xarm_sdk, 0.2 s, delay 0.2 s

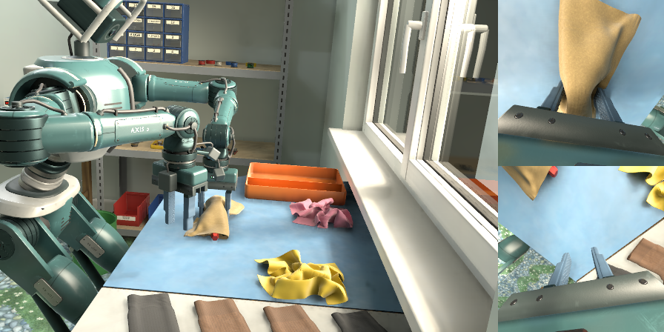R 348 -301 845, 1 1 -100, 87 -50 0, 39. L 387 -32 761, 0 0 -100, -100 0 -1, 56. Base. Camera 541 -1229 1242, -6 96 -28, 100 7 6
right.set_servo_cartesian([348.4, -300.6, 845.2, 179.9, -0.7, 60.1])
right.set_gripper_position(303)
left.set_servo_cartesian([386.7, -31.6, 760.6, -179.7, -0.3, -90.2])
left.set_gripper_position(433)
base.move(0.0, 0.0, 0.0)

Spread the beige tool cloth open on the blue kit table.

right.set_servo_cartesian([348.6, -300.4, 845.1, 179.9, -0.7, 60.1])
left.set_servo_cartesian([386.7, -31.6, 769.7, -179.7, -0.3, -90.2])
left.set_gripper_position(516)
base.move(-0.2, 0.1, 0.0)
